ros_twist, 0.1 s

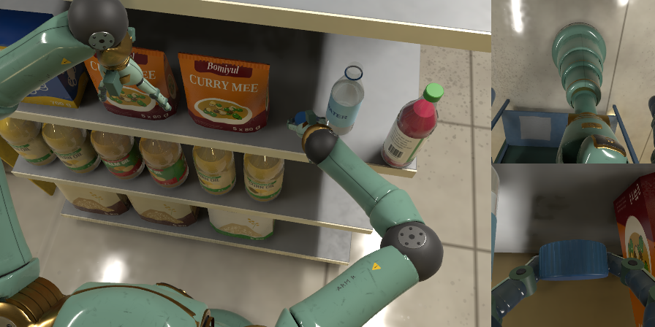R 534 -182 1094, 70 25 -67, -34 94 0, 28, tips 0 -20 96, 0 20 96. L 351 71 1380, 0 0 -100, 0 -100 0, 83, tips 0 50 96, 0 -49 97. Camera 7 -177 1972, 41 10 -90, 18 -98 -3

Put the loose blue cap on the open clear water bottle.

right_twist: {linear: {x: -0.023, y: -0.131, z: 0.180}, angular: {x: 0.00, y: 0.00, z: -0.38}}
right_gripper: {position: 0.013}
right_thumb: {thumb_x: 0.000, thumb_y: -0.012, thumb_z: 0.003}
right_index: {index_x: 0.000, index_y: 0.020, index_z: 0.010}
left_twist: {linear: {x: -0.002, y: -0.004, z: 0.001}, angular: {x: 0.00, y: 0.00, z: 0.00}}
left_gripper: {position: 0.083}
left_thumb: {thumb_x: 0.000, thumb_y: 0.000, thumb_z: 0.000}
left_index: {index_x: 0.000, index_y: 0.000, index_z: 0.000}
